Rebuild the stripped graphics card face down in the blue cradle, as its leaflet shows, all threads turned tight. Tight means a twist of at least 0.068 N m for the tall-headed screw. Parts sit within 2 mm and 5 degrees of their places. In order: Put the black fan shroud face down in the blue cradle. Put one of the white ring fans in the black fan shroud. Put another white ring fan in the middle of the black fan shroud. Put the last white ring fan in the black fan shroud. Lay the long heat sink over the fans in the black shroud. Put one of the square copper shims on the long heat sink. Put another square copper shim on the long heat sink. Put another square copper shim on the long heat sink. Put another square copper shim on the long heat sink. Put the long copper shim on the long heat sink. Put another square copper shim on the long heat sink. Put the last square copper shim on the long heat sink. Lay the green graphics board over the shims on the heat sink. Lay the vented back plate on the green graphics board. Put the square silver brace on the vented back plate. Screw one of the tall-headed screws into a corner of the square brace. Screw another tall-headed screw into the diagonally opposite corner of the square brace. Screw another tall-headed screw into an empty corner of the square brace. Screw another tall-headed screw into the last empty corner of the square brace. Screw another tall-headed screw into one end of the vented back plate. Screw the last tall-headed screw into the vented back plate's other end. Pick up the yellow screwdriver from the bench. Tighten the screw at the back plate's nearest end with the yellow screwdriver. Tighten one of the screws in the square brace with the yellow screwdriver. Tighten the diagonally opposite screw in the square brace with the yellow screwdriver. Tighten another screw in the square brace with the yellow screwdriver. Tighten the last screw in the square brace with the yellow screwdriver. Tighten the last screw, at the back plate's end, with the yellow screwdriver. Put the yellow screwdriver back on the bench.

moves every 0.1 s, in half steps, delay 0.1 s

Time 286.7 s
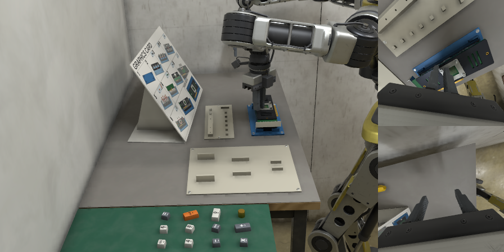C527 R544651693500600500600500497067e616590694 L546665599499600500574501567013e526579537

L501500499500392500500e501494501
L500500500500390500500
L501500501500390500500
L500500500501392501500
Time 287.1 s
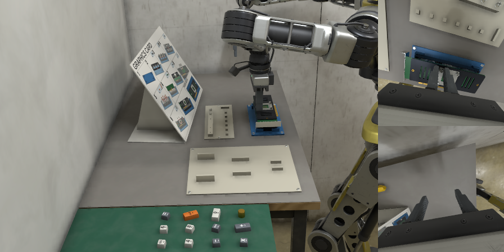C527 R544651693500600500600500497067e616591694 L546665599500600499490501600013e526578538

L500500500501400501500e500496500
L500500500501436499500
hold
L500500500500496500500
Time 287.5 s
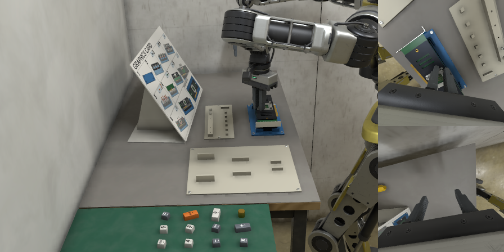C527 R544650693500600500600500497067e616590694 L546665599500600500430500572013e526578537

hold
hold
L500500500500546500487
L500500500500592500500e501498501
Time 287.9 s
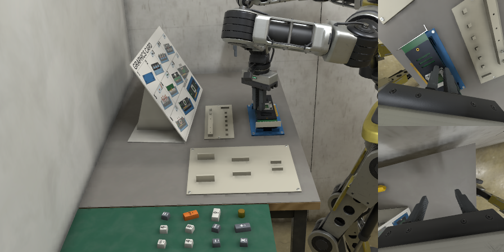C527 R544651693500600500600500497067e616590694 L546665599500600500429500570013e526578537

L500500500500608500500
L500500500499610501500
L500500500499610501500
L500500500500610500500e500500500
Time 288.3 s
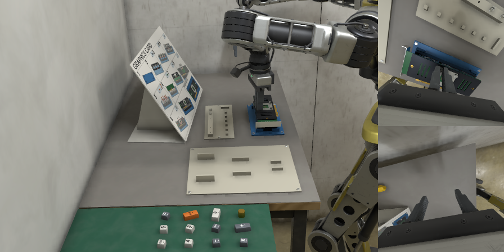C527 R544651693500600500600500497067e616591694 L546665599500600500496500600007e526578537

L500500500499608499500
L500500500499608501500
L500500500500610500500
L500500500500610500500e500500500
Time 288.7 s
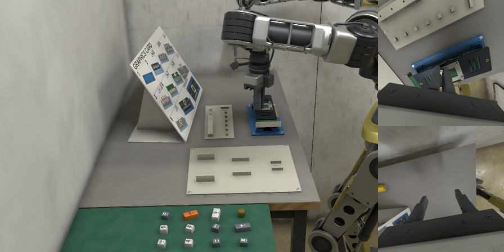C527 R544651693500600500600500497067e616591694 L546665599500600500562500578007e526579537

L500500500500608500500
L500500500500608500500
L500500500500610500500
L500500500500610500500e501498501
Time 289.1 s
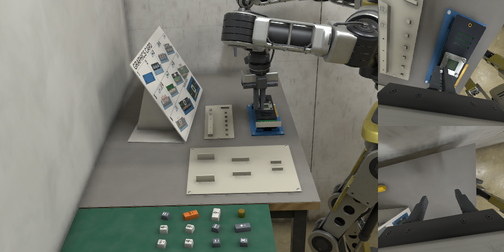C527 R544651693500600500600500497067e616590694 L546665599500600500600500497007e526579537

L500500500499608501500
L500500500499608501500
L500500500500610500500
L500500500499610499500e500500500
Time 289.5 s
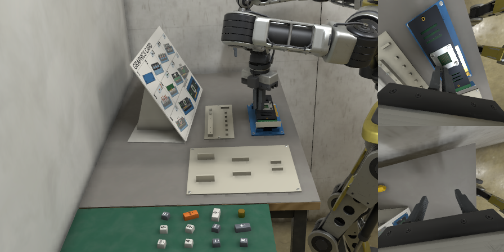C527 R544651693500600500600500497067e616591694 L546665599499600500566500425007e526579537

L500500500499610499500
L500500500500608500500
L500500500500608500500e500498500
L500500500500610500500
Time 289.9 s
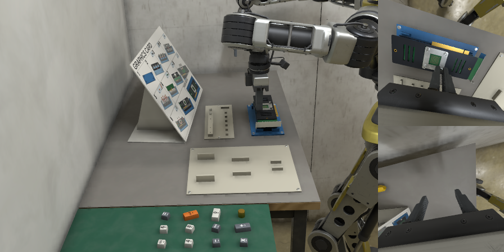C527 R544651693500600500600500497067e616591694 L546665599500600500489500401007e526580536

L500500500499610501500
L500500500499608501500
L500500500500608500500e500500500
L500500500500602500500
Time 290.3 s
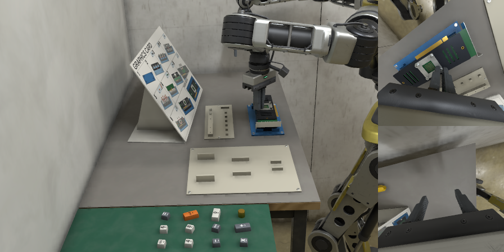C527 R544651693500600500600500497067e616591694 L546665599499600500420499440007e525580537

L500500500500564500500
L500500500500522500500
hold
hold
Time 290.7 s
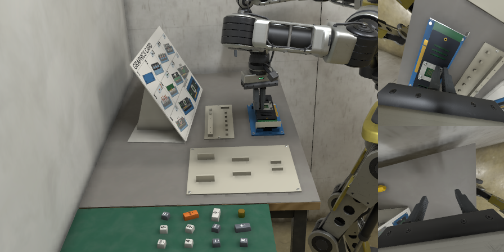C527 R544651693500600500600500497067e616590694 L546665599500600500401500485007e525580536

L500500500500500500510
L500500500500500500506
hold
hold
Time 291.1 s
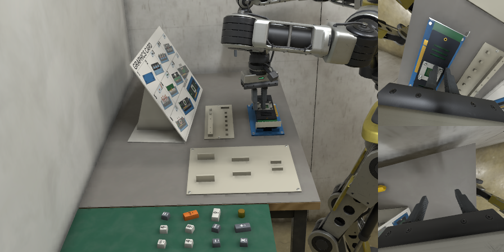C527 R544651693500600500600500497067e616590694 L546665599500600500401500485017e525580536

L500500500500476500500
L500500500500432500500e501496504
L500500500500402500500
L500500500500392500500
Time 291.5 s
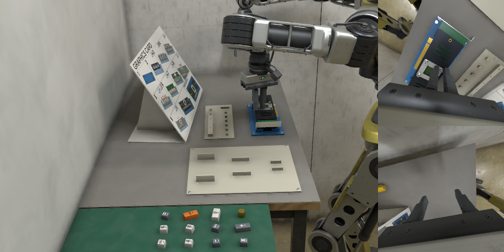C527 R544651693500600500600500497067e616590694 L546665599500600500407500462013e525580536

L500500500500390500500e501498504
L500500500500390500500
L500500500500392500500
L500500500503392500500e500500497
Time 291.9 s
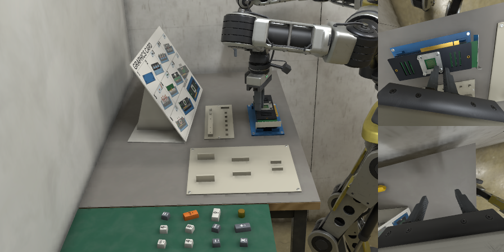C527 R544651693500600500600500497067e616591694 L546665599500600499464499407013e526580537

L500500500501390501500
L500500500500390500500e500496500
L500500500501392499500
L500500500500392500500
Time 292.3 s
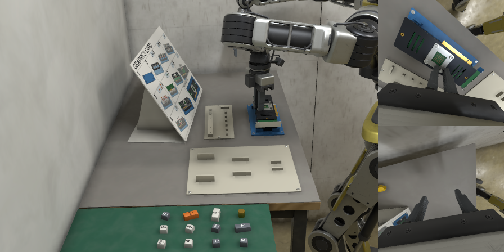C527 R544651693500600500600500497067e616590694 L546665599499600500535500406013e526580537

L500500500500390500500e501496504
L500500500501390501500
L500500500501392501500
L500500500500392500500e500496500
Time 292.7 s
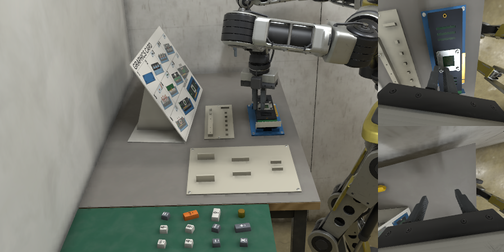C527 R544651693500600500600500497067e616591694 L546665599499600500596501472013e526579537

L500500500500390500500
L500500500500390500500
L500500500500392500500e500496500
L500500500500392500500
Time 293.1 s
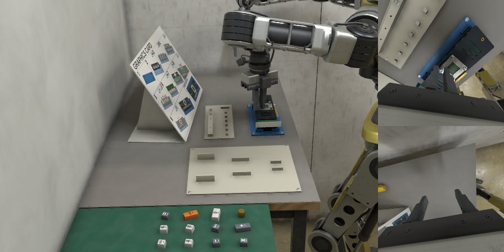C527 R544651693500600500600500497067e616591694 L546665599499600499591501542013e526579537

L500500500501390501500
L500500500501390501500e501494501
L500500500501392499500
L500500500501392499500
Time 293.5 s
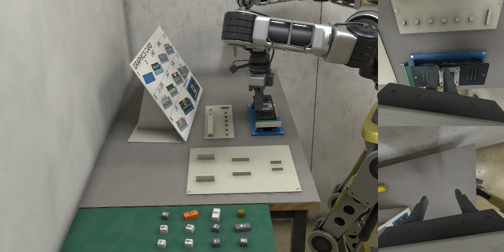C527 R544651693500600500600500497067e616591694 L546665599499600500521500598013e526578538

L500500500500390500500
L500500500500390500500e501494504
L500500500500416500500
L500500500500460500500
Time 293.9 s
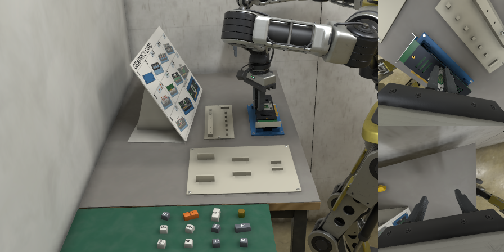C527 R544651693500600500600500497067e616590694 L546665599500600500443500582013e526578538

hold
hold
L500500500500546500487
L500500500500592500500
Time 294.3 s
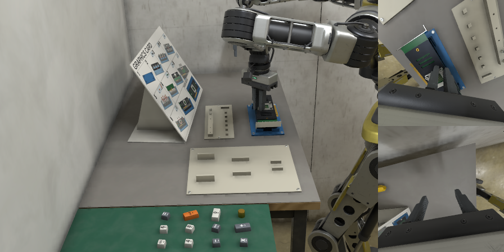C527 R544651693500600500600500497067e616590694 L546665599500600500429500570013e526578538

L500500500500608500500
L500500500500608500500e501496501
L500500500499608501500
L500500500499610501500
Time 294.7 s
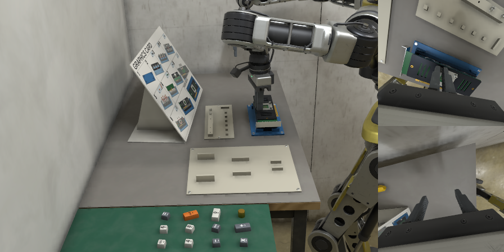C527 R544651693500600500600500497067e616591694 L546665599500600500495500600007e526578537

L500500500500610500500
L500500500499610499500
L500500500499608501500e500498503
L500500500500608500500
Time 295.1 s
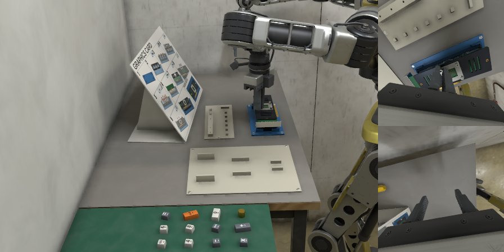C527 R544651693500600500600500497067e616591694 L546665599500600500570500571007e526579537

L500500500500610500500
L500500500500610500500
L500500500500610500500e501498501
L500500500500608500500
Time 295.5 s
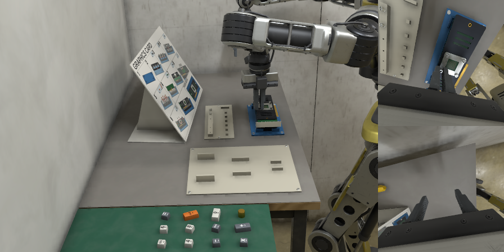C527 R544651693500600500600500497067e616590694 L546665599499600500600501507007e526580537

L500500500499608501500
L500500500499610501500
L500500500499610499500
L500500500499608499500e500498500
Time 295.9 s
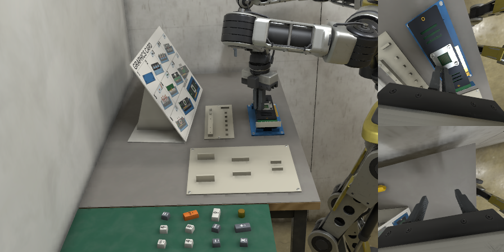C527 R544651693500600500600500497067e616591694 L546665599499600500565500424007e526580537

L500500500500608500500
L500500500500610500500
L500500500500610500500e501496501
L500500500500608500500
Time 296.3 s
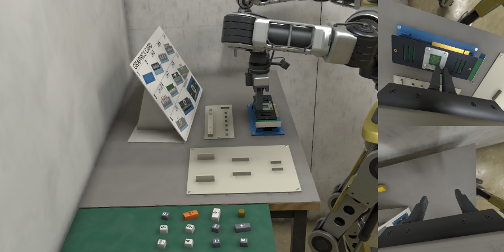C527 R544651693500600500600500497067e616590694 L546665599500600500489500401007e526580536

L500500500499608501500
L500500500499610501500
L500500500500610500500
L500500500500602500500e500498500
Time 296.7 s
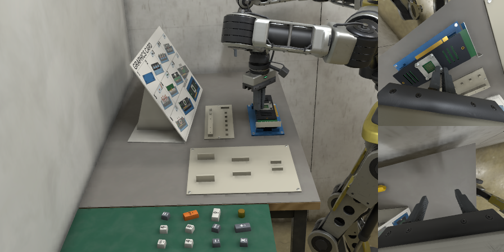C527 R544651693500600500600500497067e616591694 L546665599500600500420500440007e526580537

L500500500500564500500
hold
hold
hold
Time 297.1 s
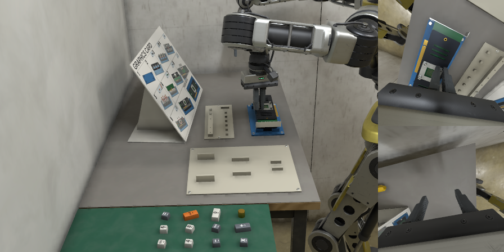C527 R544651693500600500600500497067e616590694 L546665599500600500401500485007e526580536

L500500500500500500510
L500500500500500500506
hold
hold
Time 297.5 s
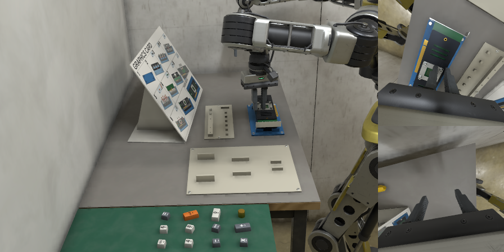C527 R544651693500600500600500497067e616590694 L546665599500600500401500485017e526580536

L500500500500476500500
L500500500500432500500
L500500500500402500500
L500500500500392500500e501498504
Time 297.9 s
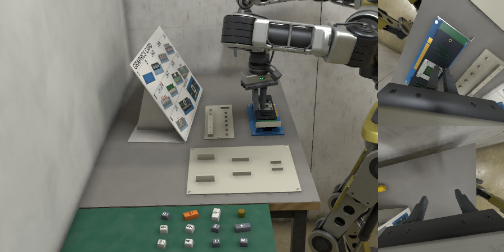C527 R544651693500600500600500497067e616590694 L546665599500600500407500462013e525580536

L500500500500390500500
L500500500500390500500
L500500500500392500500e500498500
L500500500500392500500
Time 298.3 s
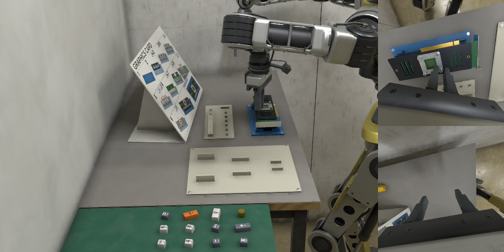C527 R544651693500600500600500497067e616590694 L546665599500600500464500407013e525580537

L500500500501390501500
L500500500501390501500e501492501
L500500500501392499500
L500498500501392499500
